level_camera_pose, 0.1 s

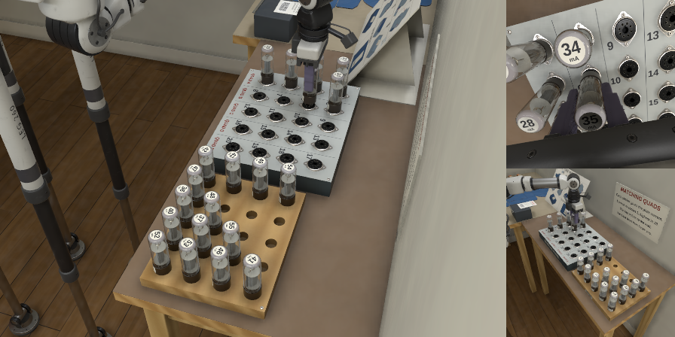R 126 749 1070, 1 100 1, -30 1 -95, 29. Base. Camera 861, -1 69 72, 100 1 0
R531687518501600501470501405029 B500500500

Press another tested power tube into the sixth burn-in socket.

R531689518501600501470501405019
